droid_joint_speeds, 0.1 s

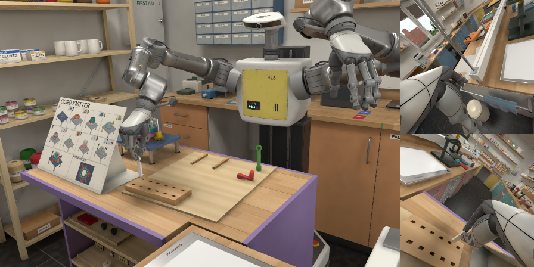R joints 105 46 -103 71 -95 50 -125, 784 -118 984, 4 0 -100, 100 -2 4, 0, tips 17 42 134, 18 59 135, 7 49 68, -11 47 60. L joints 90 77 -60 94 69 -102 74, 681 465 1195, 0 0 -100, -72 -69 0, 104, tips 9 10 133, 25 -112 135, 6 -113 135, -11 -113 131. Torso joints 633. Base. Camera 1480 651 1362, -77 -57 -30, -58 81 -5

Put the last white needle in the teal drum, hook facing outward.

[0.39, 0.32, -0.13, 0.73, -0.21, 0.42, 0.91, 1.00, 0.000, 0.000, 0.000, 0.000, 0.000, 0.000, 0.000, 0.000, 0.000, 0.000, 0.000, 0.000, 0.00, 0.00, 0.00, 0.01, 0.00, 0.00, 0.00, 0.00, 0.000, 0.000, 0.000, 0.000, 0.000, 0.000, 0.000, 0.000, 0.000, 0.000, 0.000, 0.000, 0.000, 0.000, 0.000, 0.00]
